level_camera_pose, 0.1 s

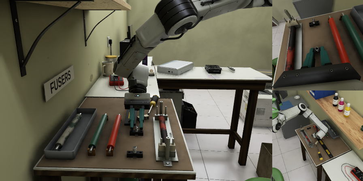R 3 369 736, -3 70 -72, -100 0 4, 22. Base. Camera 398, 0 31 95, 100 0 0
R501592434497570428400500504022 B500500500

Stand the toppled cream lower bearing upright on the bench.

R501590434497570428400500504022
